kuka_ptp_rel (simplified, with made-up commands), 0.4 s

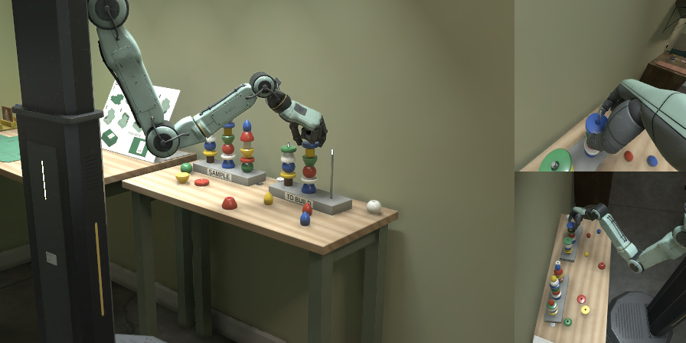R joints 42 14 109 2 -79 37, 559 -375 204, 42 15 -90, 34 -94 0, 30, tips 21 22 149, 20 88 150, 8 54 76, -14 52 68. Torso joints 677. Camera -1238 -1545 738, 76 59 -28, 61 -79 0

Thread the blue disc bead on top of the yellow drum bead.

PTP_REL {A1 -0.70, A2 -0.29, A3 0.41, A4 -2.03, A5 -0.09, A6 2.46}
GRIP(33.6)
SET_thumb({thumb_x -0.1, thumb_y -6.9, thumb_z 0.6})
SET_index({index_x -0.9, index_y 6.5, index_z 0.7})
